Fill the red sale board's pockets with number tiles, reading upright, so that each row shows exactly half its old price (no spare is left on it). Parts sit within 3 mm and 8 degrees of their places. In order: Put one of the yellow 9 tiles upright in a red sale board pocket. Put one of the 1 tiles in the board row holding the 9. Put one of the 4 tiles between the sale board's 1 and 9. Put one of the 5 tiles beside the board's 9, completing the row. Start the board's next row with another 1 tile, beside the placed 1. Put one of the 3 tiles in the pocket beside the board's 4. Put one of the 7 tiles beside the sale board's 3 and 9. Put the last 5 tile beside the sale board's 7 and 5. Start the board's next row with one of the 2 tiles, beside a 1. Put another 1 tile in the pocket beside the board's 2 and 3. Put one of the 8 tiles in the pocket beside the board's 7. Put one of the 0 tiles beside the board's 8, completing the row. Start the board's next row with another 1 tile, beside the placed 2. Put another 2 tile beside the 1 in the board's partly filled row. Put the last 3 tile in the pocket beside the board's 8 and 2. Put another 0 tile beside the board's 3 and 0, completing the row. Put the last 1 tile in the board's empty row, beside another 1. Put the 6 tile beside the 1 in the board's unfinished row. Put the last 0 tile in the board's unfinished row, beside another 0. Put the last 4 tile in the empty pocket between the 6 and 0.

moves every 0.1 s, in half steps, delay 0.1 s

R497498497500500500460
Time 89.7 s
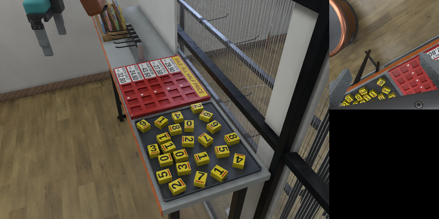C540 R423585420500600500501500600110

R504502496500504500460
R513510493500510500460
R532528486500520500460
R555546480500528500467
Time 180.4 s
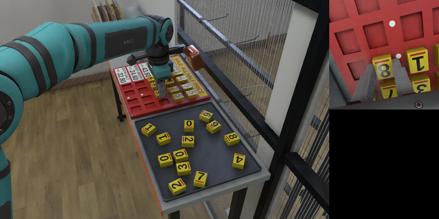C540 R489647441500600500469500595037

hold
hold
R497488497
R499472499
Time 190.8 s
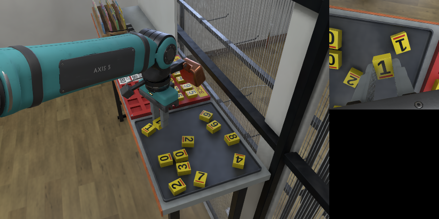C540 R489637398500600500428500569027

R482498560501426501500
R482496560501426501500
R482498560501426501500
R479496560500426500500
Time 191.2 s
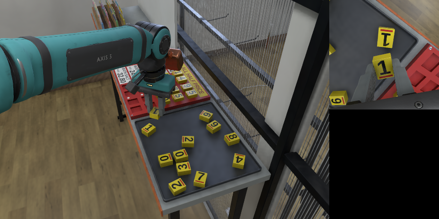C540 R486637409500600500404500529027

R479498560500426500500
R481498561500426500500
R481498561501426501500
R481496561501428501500
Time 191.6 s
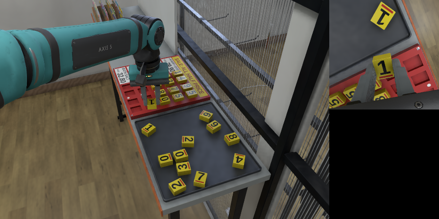C540 R482637420500600500401500483027

R479498560501428501500
R481496559500426500500
R479498560500426500500
R481496561500426500500
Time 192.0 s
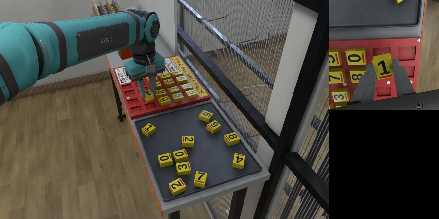C540 R479637431500600500419500441027

R481498561500426500500
R481498561500426500500
R482498560501426501500
R481496559501426501500
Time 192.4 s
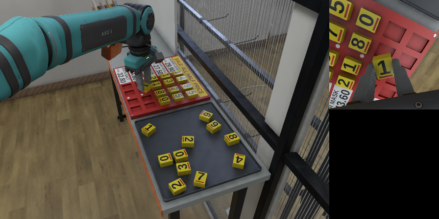C540 R476637442500600499454500411027

R481496559500426500500
R479502560500426500500
R481506561500426500500
R482518557500428500500
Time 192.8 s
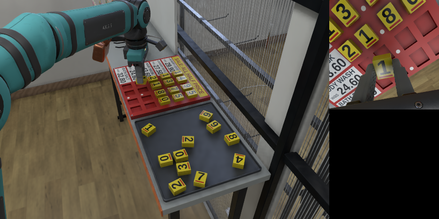C540 R472638453500600500499500400027

R486526547500434500500
R488530530500454500500
R492528514500476500500
R496518504501492499500
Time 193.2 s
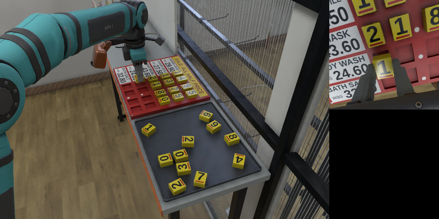C540 R470643460500600499530499405027

R499508499
hold
hold
hold
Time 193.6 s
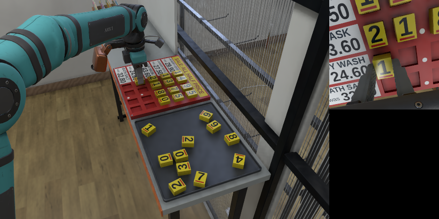C540 R470644460501600500531500405027

R499500499500498500500
R499504499
R499510499
R499512499
hold
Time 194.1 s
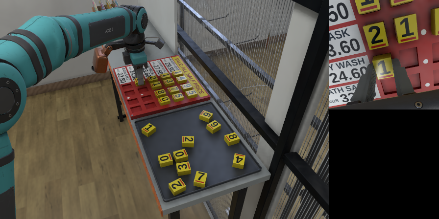C540 R470646460500600500532500405027

R497502497
hold
hold
hold
R499498499500500500510
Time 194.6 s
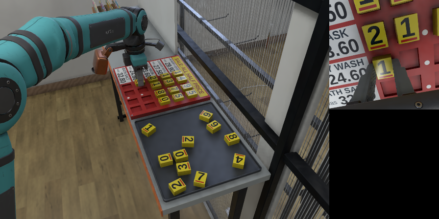C540 R470647460500600500532500405027

R499498499500500500505
hold
hold
R499494499
R499480499
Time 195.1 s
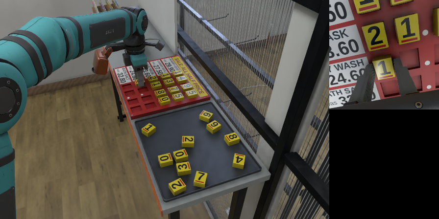C540 R470647460500600500532500405032

R498466496
R504456487500502500500
R510456471500504500505
R527466443500508500500
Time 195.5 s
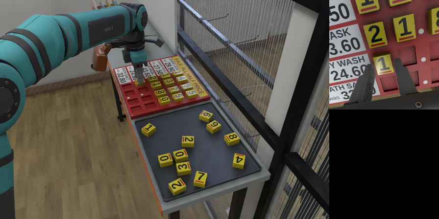C540 R471642459500600500531500405035

R541478415500512500500
R552486395500516500500
R553494388500518500500
R553496388500518500500
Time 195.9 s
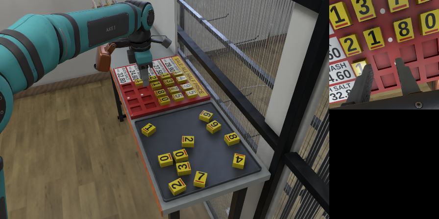C540 R478638444500600500524500403037

R553496388500518500500
R553496388500516500500
R553496388499516499500
R555498387499516499500
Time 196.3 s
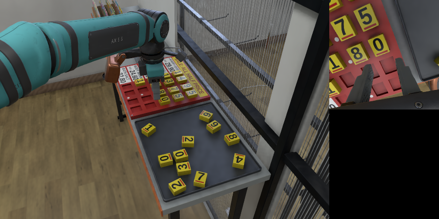C540 R489638425499600500513500401037

R555498387499518499500
R555500387500518500500
R553502388500518500500
R552508389499516499500
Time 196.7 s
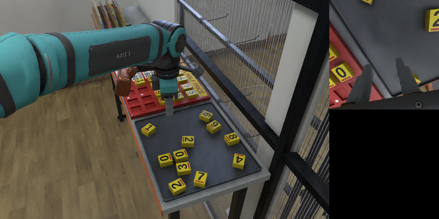C540 R499638405499600500503500400037

R550514394499516499500
R540516414499514499500
R528516441499510499500
R512510470499506499500
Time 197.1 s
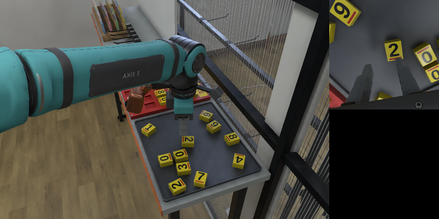C540 R508641388499600500493500400037

hold
R500498497
hold
hold
R499510499
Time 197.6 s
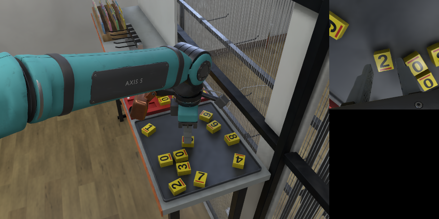C540 R509643386500600500491500400037

R499524499
R500530497
R500524497
hold
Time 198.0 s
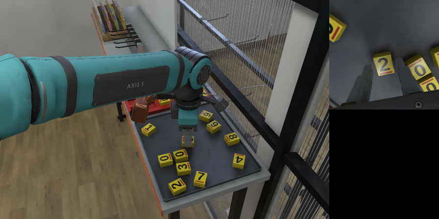C540 R509647386500600499491499400037

R499502499
hold
R497498500500500500463
hold
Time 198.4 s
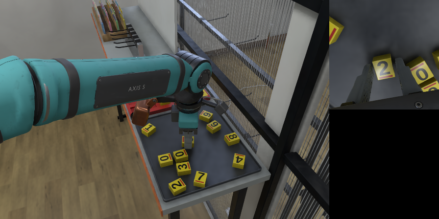C540 R509648385500600500491500400037

hold
hold
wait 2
R497478497
R499458499
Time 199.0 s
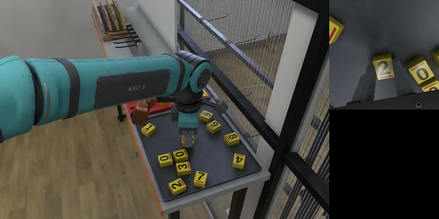C540 R509647386500600499491499400027

R494442503
R490444513500496500500
R477458539500492500500
R462472566500486500500
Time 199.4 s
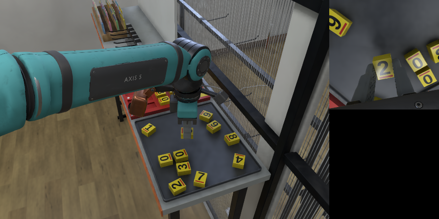C540 R508638388500600499493499400027

R449486589500484500500
R444492601500482500500
R441498604501482501500
R442498605503482500500
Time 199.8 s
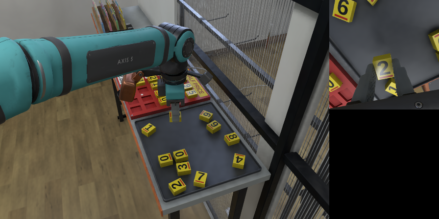C540 R498637405500600499504499400027

R441498604503482500500
R441496604503482500500
R440498605501482501500
R441498607501482501500
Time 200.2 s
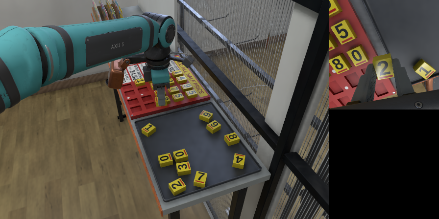C540 R488637424500600500515500401027

R441502607500482500500
R442506602500482500500
R446516595500482500500
R454526581501484501500
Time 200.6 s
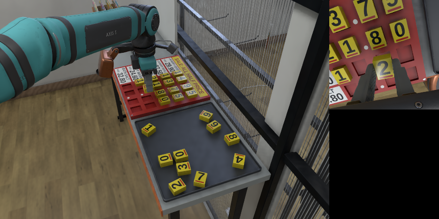C540 R478638442500600499526499403027

R469532553501488501500
R484530526
R493518507
hold
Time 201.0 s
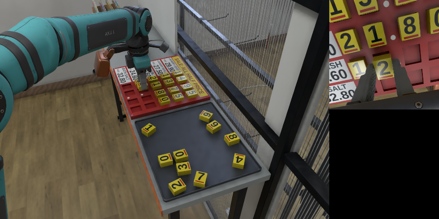C540 R474644450500600499531500405027

hold
hold
R499500499
R499504499501498499500
R499508499
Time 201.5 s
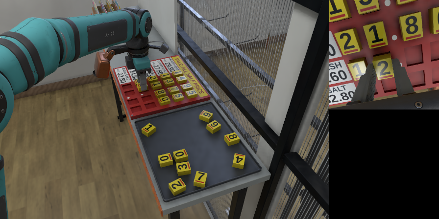C540 R474645450500600500531500405027

R499508499
R499508499500500500500
R499506499
R499504499
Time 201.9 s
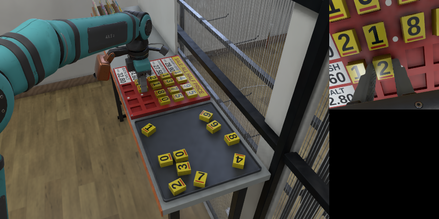C540 R474647450500600500532500405027

hold
hold
R499498499500500500510
R499498499500500500505
hold
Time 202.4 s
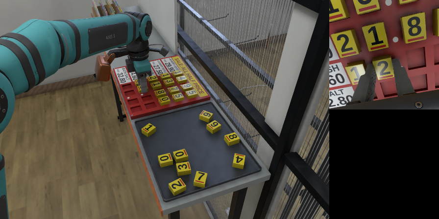C540 R474647450500600500532500405037

hold
R497488497
R497474497
R500460492500504500500
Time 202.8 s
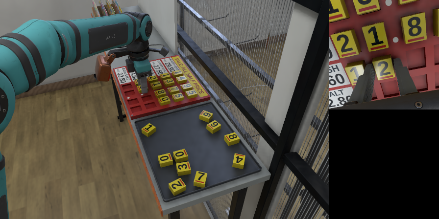C540 R474646450500600500532500405032

R504456479500512500500
R514462450500530500511
R527470416500548500500
R538482387500564500500
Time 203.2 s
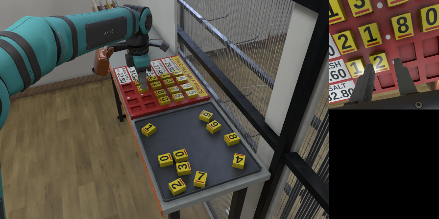C540 R475640445500600500521500402043

R541490371500570500500
R541496369500570500500
R541496366499570499500
R543496367499570499500
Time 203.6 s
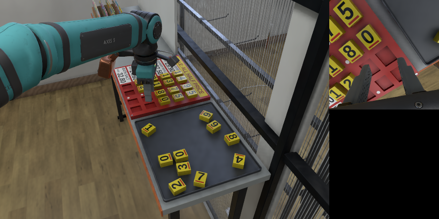C540 R483639423499600500479500402043

R543496367499570499500
R543498367500570500500
R543498367500570500500
R543498367499572499500
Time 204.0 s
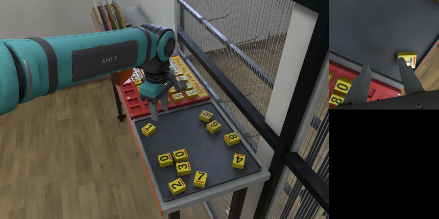C540 R491638399499600500439500421043

R541500369499570499500
R541504369499570499500
R540510370499570499500
R536516386499564499500
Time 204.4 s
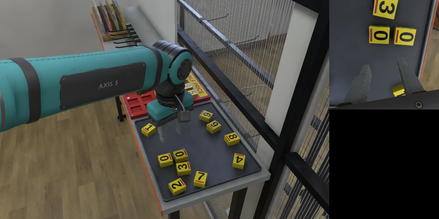C540 R500639376499600500411499454043

R526518414499552499500
R515514449499534499500
R506506476499518499500
hold
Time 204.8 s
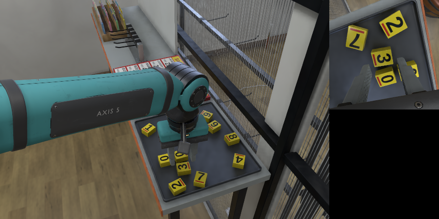C540 R504642362499600500401499483043

hold
hold
R499510499
R499524499500498500500
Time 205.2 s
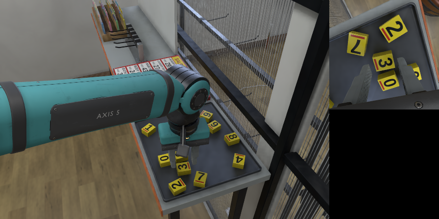C540 R505643362500600500401500484043

R499530499
R499522499
R499510499
hold
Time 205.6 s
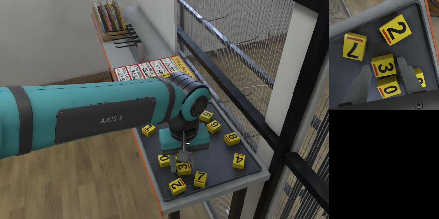C540 R505648362500600499401499484043

hold
R499498499501500499460
R499498499501500499460
R499498499500500500466
